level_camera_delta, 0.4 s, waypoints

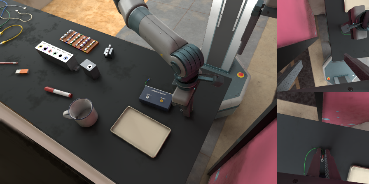R 111 648 328, 11 99 -7, -49 -1 -87, 13. L 291 392 338, 0 100 0, -85 0 53, 128. Camera 661, -9 83 55, 99 11 0

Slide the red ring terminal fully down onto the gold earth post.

R500500499501500500488 L500500500500500500500
